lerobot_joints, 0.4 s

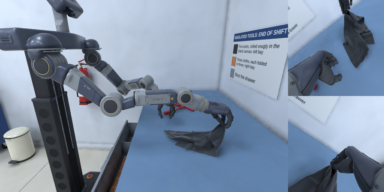R joints 0 59 -8 32 7 -30 5, 818 -152 946, 40 9 -91, 91 0 41, 0, tips 14 43 125, 27 48 125, 4 53 127, -13 47 122, -27 49 109. L joints 18 42 -62 84 13 -76 48, 567 41 887, 0 -7 -100, -100 0 0, 36, tips 15 -22 124, 21 -72 125, 4 -73 125, -12 -73 122, -27 -75 109. Torso joints 612. Base. Camera 535 -805 1282, -11 95 -30, 99 10 -4
{"right_j1.pos": -0.2, "right_j2.pos": 59.3, "right_j3.pos": -8.0, "right_j4.pos": 32.5, "right_j5.pos": 7.3, "right_j6.pos": -30.2, "right_j7.pos": 4.8, "right_grip.pos": 0, "right_thumb_x.pos": 13.7, "right_thumb_y.pos": 43.1, "right_thumb_z.pos": 125.0, "right_index_x.pos": 26.6, "right_index_y.pos": 47.7, "right_index_z.pos": 124.9, "right_middle_x.pos": 3.8, "right_middle_y.pos": 53.4, "right_middle_z.pos": 126.6, "right_ring_x.pos": -12.7, "right_ring_y.pos": 46.7, "right_ring_z.pos": 121.6, "right_little_x.pos": -27.3, "right_little_y.pos": 48.9, "right_little_z.pos": 109.0, "left_j1.pos": 18.1, "left_j2.pos": 42.4, "left_j3.pos": -61.6, "left_j4.pos": 84.5, "left_j5.pos": 13.3, "left_j6.pos": -75.9, "left_j7.pos": 47.8, "left_grip.pos": 37, "left_thumb_x.pos": 15.2, "left_thumb_y.pos": -21.6, "left_thumb_z.pos": 124.2, "left_index_x.pos": 21.0, "left_index_y.pos": -72.2, "left_index_z.pos": 125.2, "left_middle_x.pos": 4.1, "left_middle_y.pos": -72.7, "left_middle_z.pos": 124.9, "left_ring_x.pos": -12.4, "left_ring_y.pos": -72.9, "left_ring_z.pos": 121.6, "left_little_x.pos": -27.0, "left_little_y.pos": -75.1, "left_little_z.pos": 109.5, "t1.pos": 612.4, "forward.pos": 0.0, "left.pos": 0.0, "turn_left.pos": 0.0}

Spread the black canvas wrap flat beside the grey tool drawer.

{"right_j1.pos": -0.2, "right_j2.pos": 59.2, "right_j3.pos": -8.0, "right_j4.pos": 32.4, "right_j5.pos": 7.3, "right_j6.pos": -30.0, "right_j7.pos": 4.8, "right_grip.pos": 0, "right_thumb_x.pos": 17.6, "right_thumb_y.pos": 70.6, "right_thumb_z.pos": 112.7, "right_index_x.pos": 19.5, "right_index_y.pos": 35.5, "right_index_z.pos": 119.3, "right_middle_x.pos": 4.7, "right_middle_y.pos": 43.7, "right_middle_z.pos": 121.6, "right_ring_x.pos": -12.8, "right_ring_y.pos": 47.6, "right_ring_z.pos": 121.7, "right_little_x.pos": -27.3, "right_little_y.pos": 48.8, "right_little_z.pos": 108.7, "left_j1.pos": 18.1, "left_j2.pos": 42.4, "left_j3.pos": -61.7, "left_j4.pos": 84.5, "left_j5.pos": 13.3, "left_j6.pos": -75.9, "left_j7.pos": 47.9, "left_grip.pos": 37, "left_thumb_x.pos": 15.5, "left_thumb_y.pos": -21.6, "left_thumb_z.pos": 124.2, "left_index_x.pos": 21.0, "left_index_y.pos": -72.6, "left_index_z.pos": 125.2, "left_middle_x.pos": 4.2, "left_middle_y.pos": -72.7, "left_middle_z.pos": 124.8, "left_ring_x.pos": -12.4, "left_ring_y.pos": -73.0, "left_ring_z.pos": 121.6, "left_little_x.pos": -27.1, "left_little_y.pos": -75.3, "left_little_z.pos": 109.5, "t1.pos": 612.4, "forward.pos": 0.1, "left.pos": 0.0, "turn_left.pos": 0.0}
